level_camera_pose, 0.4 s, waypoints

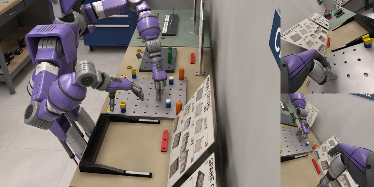R -94 681 976, 15 98 8, 88 -17 44, 96, tips 15 -12 123, 21 106 124, 4 106 125, -13 107 122. L 44 861 1326, 0 100 0, -27 0 96, 15, tips 15 -31 124, 24 -61 125, 6 -62 125, -10 -42 57. Base. Camera 924, -3 55 83, 100 6 0
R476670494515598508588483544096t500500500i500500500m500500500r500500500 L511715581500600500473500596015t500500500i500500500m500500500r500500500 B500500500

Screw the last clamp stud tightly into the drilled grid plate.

R476670494516598508589482543096 L511715581500600500516500599000t503469487i497514495m499515493r500499499 B500501500
